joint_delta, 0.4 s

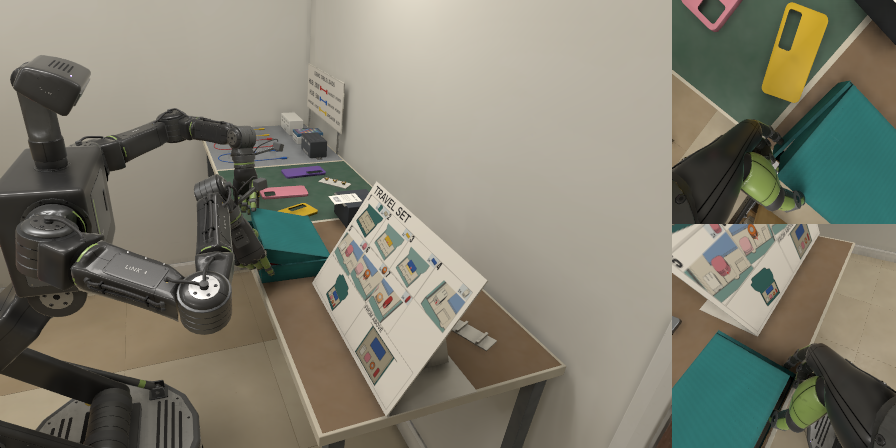R joints 77 34 -69 122 60 -110 172, 459 -92 57, 41 52 -75, 19 -86 -48, 42, tips 11 10 124, 16 90 125, 6 43 70, -10 41 63, -22 40 57. L joints 97 49 -89 103 105 -80 137, 465 117 71, -6 -82 -57, -12 -57 82, 52, tips 15 -2 124, 16 -93 126, 6 -44 74, -10 -40 66, -22 -39 60. Torso joints 304. Base. Camera 309 -1076 680, 28 84 -47, 96 -29 6

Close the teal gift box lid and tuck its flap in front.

R508453462491453446506497t505501501i499493501m500500501r500499500l501500499 L562381443495427400619486t500500500i500507500m500500500r500500500l500500500
